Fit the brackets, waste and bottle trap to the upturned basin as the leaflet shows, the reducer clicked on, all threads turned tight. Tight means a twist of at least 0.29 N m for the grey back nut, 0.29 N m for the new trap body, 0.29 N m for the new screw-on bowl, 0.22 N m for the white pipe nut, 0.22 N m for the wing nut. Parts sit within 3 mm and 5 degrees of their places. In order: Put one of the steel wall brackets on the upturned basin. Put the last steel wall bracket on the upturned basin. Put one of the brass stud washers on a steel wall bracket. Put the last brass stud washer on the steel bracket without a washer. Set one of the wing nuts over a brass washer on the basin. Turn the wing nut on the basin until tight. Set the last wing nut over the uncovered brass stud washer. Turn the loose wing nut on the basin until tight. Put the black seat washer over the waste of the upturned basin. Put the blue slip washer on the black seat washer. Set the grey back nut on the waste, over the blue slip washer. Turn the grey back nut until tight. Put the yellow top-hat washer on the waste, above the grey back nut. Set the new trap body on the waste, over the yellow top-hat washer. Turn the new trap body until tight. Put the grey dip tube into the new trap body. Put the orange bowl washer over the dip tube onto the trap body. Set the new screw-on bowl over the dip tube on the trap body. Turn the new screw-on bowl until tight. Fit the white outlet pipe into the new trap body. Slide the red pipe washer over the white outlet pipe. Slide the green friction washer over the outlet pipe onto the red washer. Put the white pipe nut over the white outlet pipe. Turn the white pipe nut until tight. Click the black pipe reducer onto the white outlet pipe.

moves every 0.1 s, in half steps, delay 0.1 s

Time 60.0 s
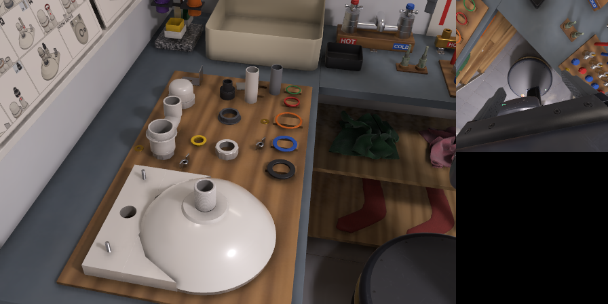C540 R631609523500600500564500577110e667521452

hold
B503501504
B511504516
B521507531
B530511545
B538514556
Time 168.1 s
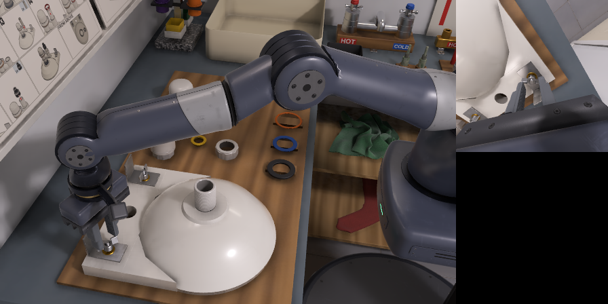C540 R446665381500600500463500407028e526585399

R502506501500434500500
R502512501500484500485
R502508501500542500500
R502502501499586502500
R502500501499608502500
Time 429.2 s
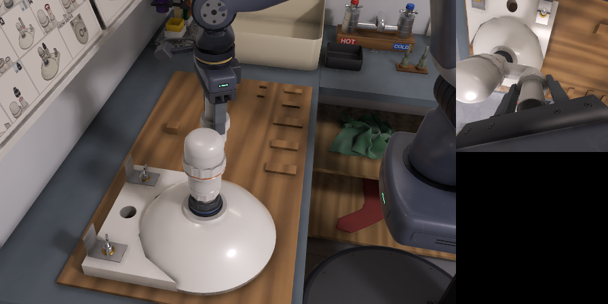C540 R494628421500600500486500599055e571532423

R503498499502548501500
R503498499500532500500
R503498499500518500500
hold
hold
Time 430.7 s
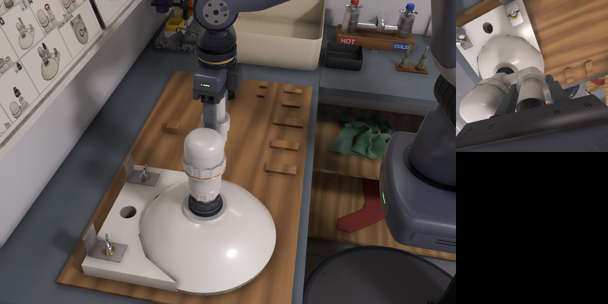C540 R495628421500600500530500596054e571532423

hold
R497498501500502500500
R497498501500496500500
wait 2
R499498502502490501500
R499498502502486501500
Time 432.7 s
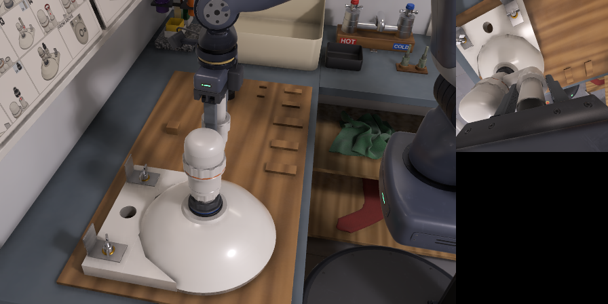C540 R495628421500600500529500596054e572531423

R502498501500500500500
hold
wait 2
R503498499500500500511
hold
hold
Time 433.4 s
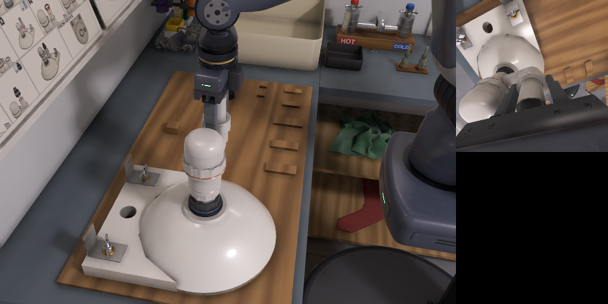C540 R495628421500600500529500596057e572531423

hold
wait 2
R503476502500502500500
R503452502
R504428505
R503416511
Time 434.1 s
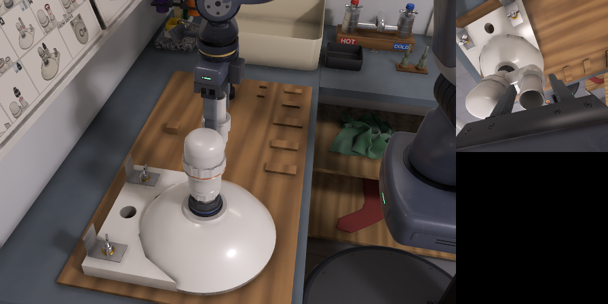C540 R495623421500600500530500595065e574530423

R505420528
R507440545
R506464566
R507482585
R508504594
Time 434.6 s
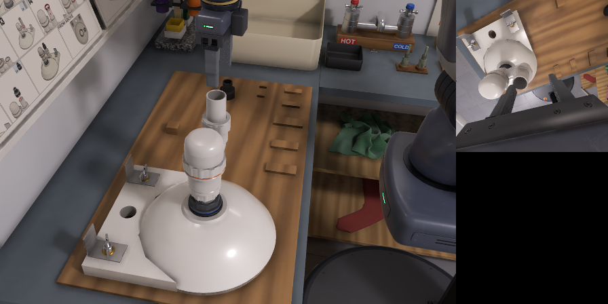C540 R496605430500600500530500595065e579528426

R510518600
R509530597
R508536596502500501479
R507542594
R509546590
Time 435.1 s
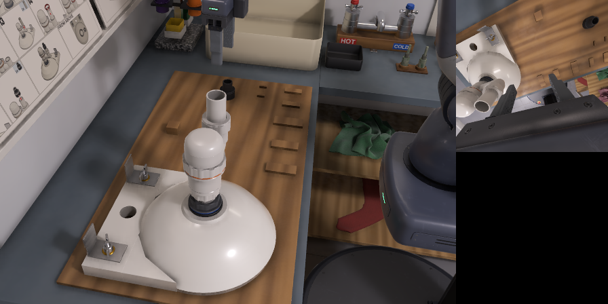C540 R498611456500600500530500595065e577529435

R509548590
R509552590
R508554587
R508554583
R507556585
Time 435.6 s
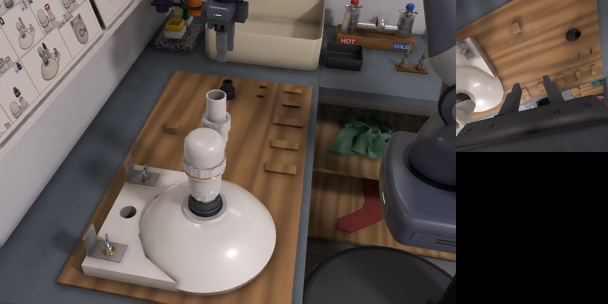C540 R499625481500600500530500595044e570535446

R506556582
R506558582
R507562580
R507562577
R508564576
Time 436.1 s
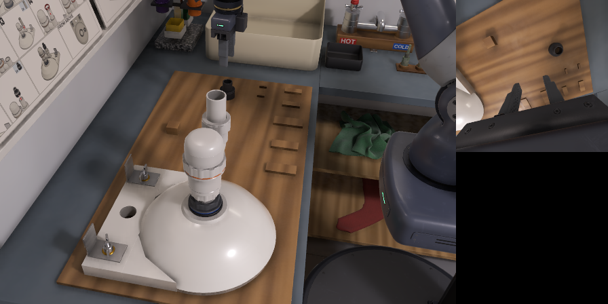C540 R500643506500600500530500595044e562548463

R507566573
R506562566
R505556551
R504550537
R503540520
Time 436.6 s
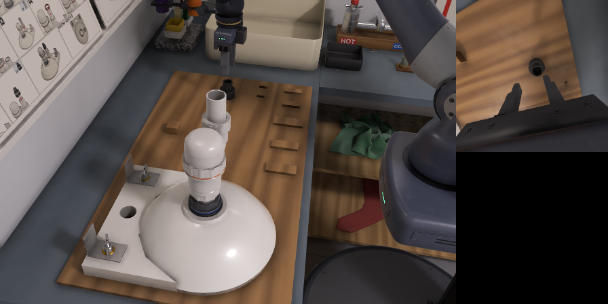C540 R501659522500600500530500595044e558559473

R502530505
R501516498500500500500
hold
hold
R503498499
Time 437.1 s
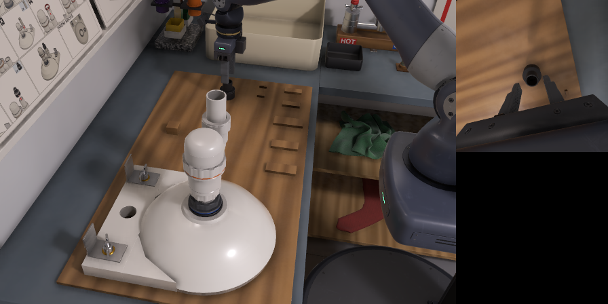C540 R501666525500600500530500595044e556564476

R503502499
R502516501
R500530500
R500536500
R501534498
R503520499
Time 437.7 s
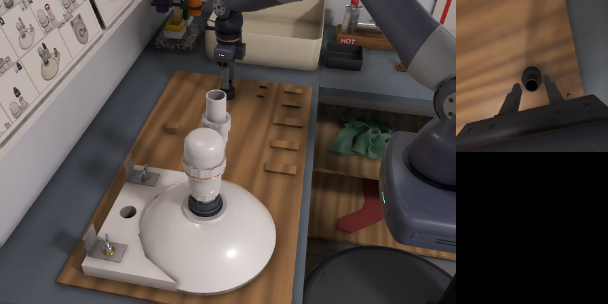C540 R501672525500600500530500595044e555567478

R503508499
hold
hold
R501498498500500500475
hold
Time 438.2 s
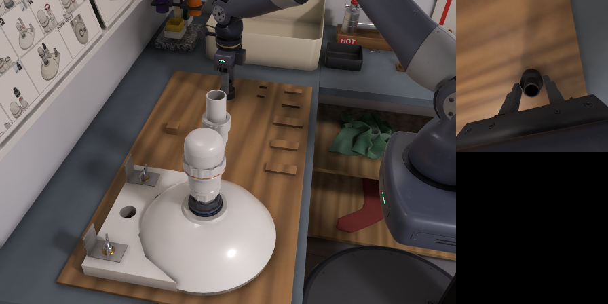C540 R501675525500600500530500595044e554569478

hold
hold
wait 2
R502498501500500500492
hold
hold
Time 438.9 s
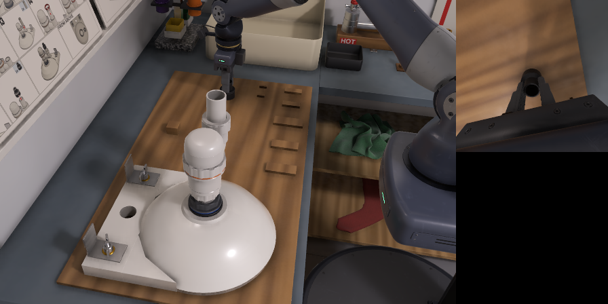C540 R501675525500600500530500595026e554569478

R501498498
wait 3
R501476489
R499452477
R497432457
R495422440
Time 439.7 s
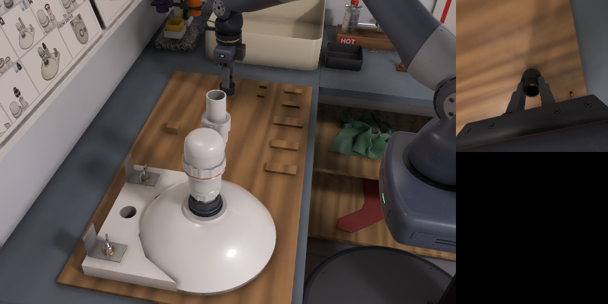C540 R501666520500600500530500595026e556562474

R495418428
R495422424
R494424421
R495426419
R494426418
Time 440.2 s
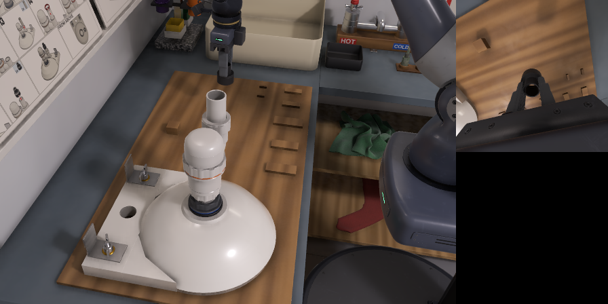C540 R499647502500600500530500595026e561548462

R495428416
R493428415
R492430417
R493432415
R495434416
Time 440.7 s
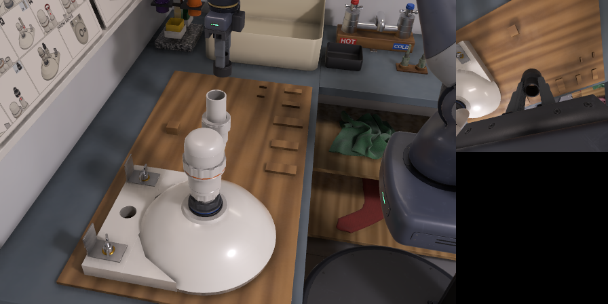C540 R497628479500600500530500595026e568537447

R493434415
R492434413
R492434413
R492436413
R492440413
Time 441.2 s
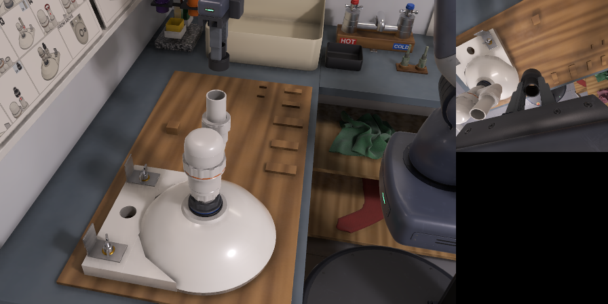C540 R495608453500600500530500595026e576530434

R492442413
R494450418
R494462430
R496480447
R499496465
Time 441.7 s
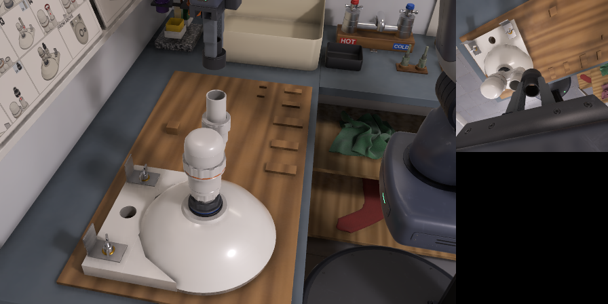C540 R494597432500600500530500595026e578528427

R500512484
R500522496
R502516501
hold
hold
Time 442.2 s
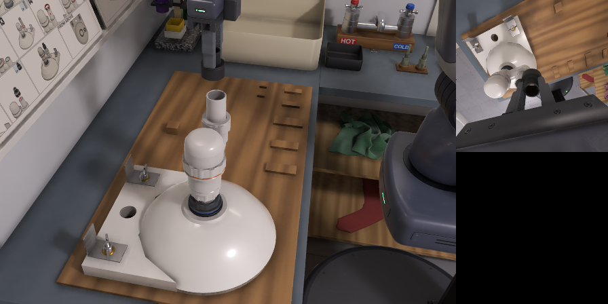C540 R493600430500600500530500595026e577529426

R504500484
R506500469502500501500
R510500462
R509504464
R507512476
R504518489
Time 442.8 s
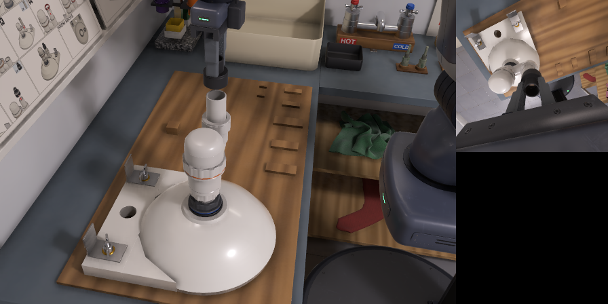C540 R495601422500600501530499595026e579528424

R502516497
R500512500
R502510501
R502510501
hold
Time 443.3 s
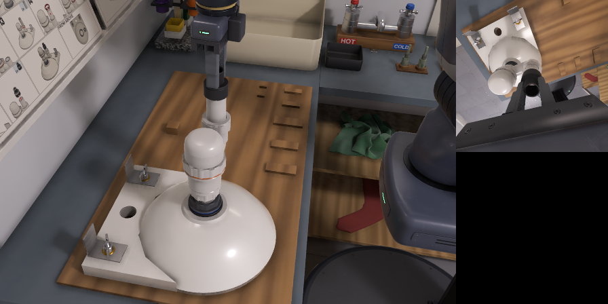C540 R495605421500600501530499595026e578528423

hold
hold
R503506502
R503516502
R502520501
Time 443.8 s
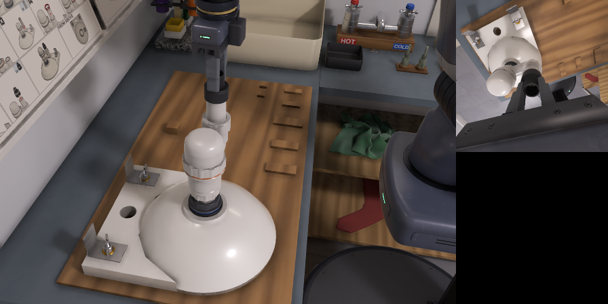C540 R495607421500600501530499595026e578528423

R502520501
R502518501
R502516501
R502522501
R502530501
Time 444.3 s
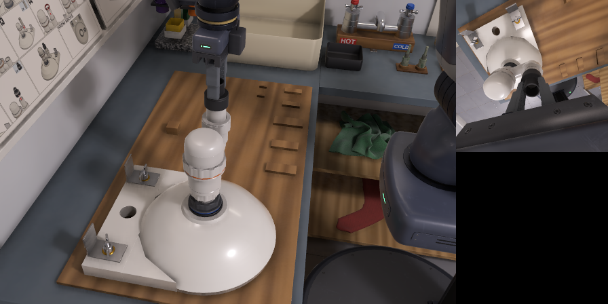C540 R495610421499600500530500595026e577529423

R502530501
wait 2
R502522501
R502516501
R502512501
R502506501
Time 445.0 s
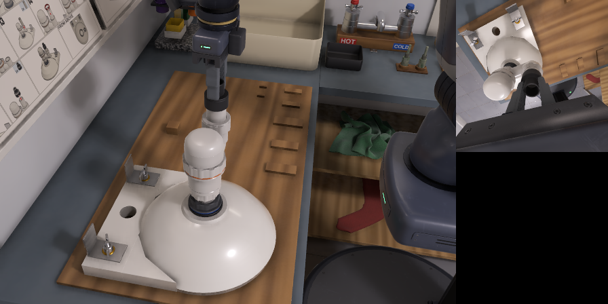C540 R495611421500600500530500595026e577529423

hold
hold
R502500501500500500500
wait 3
R502500501500500500513
hold
hold
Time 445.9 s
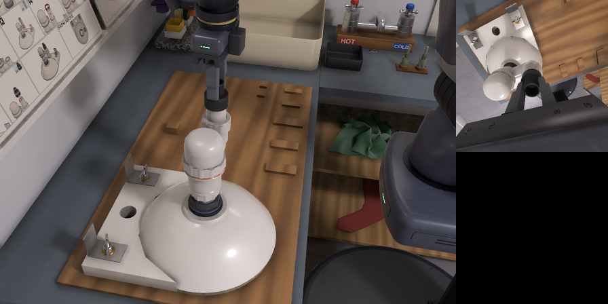C540 R495611421500600500530500595037e577529423

hold
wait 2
R502480501
R503456502
R514434503
R531424506
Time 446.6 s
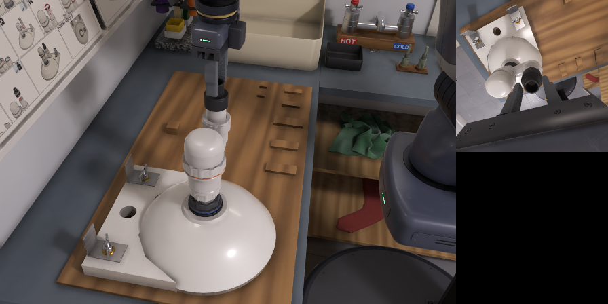C540 R495604421500600500530500595039e580527424

R554428510
R574438515
R590456519
R598474519
R596490518
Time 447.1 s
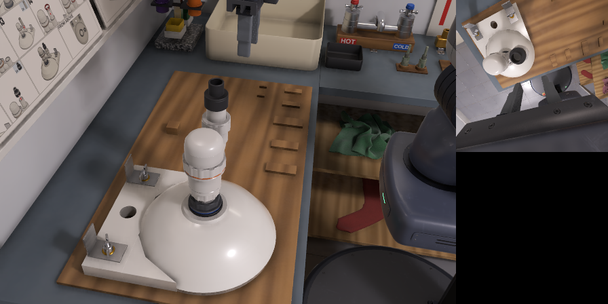C540 R513589424499600500530500595039e601522425

R590506516
R570522514
R550532510
R524534507
R507530504
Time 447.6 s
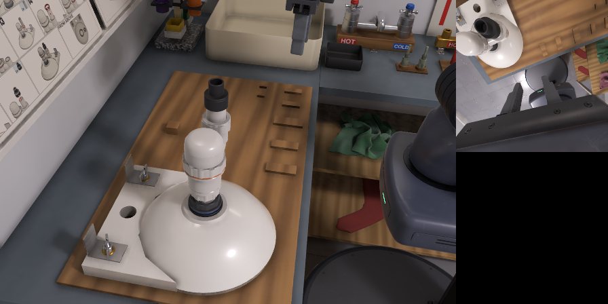C540 R532592428499600500530500595039e616521424

R500518500
R500508500
hold
hold
hold
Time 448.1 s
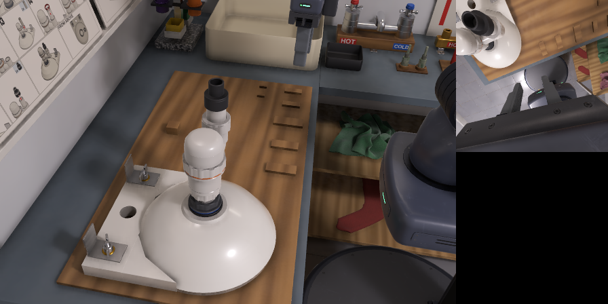C540 R532596428500600500530500595039e616521424

R502498501
hold
hold
hold
hold
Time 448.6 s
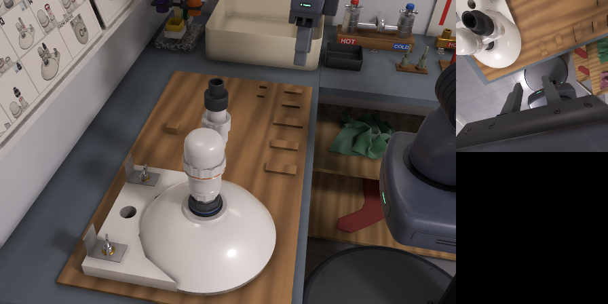C540 R533596428500600500530500595039e616521424

hold
hold
hold
hold
hold
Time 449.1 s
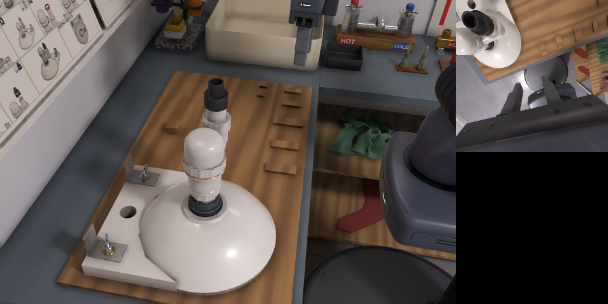C540 R533596428500600500530500595039e616521424

done
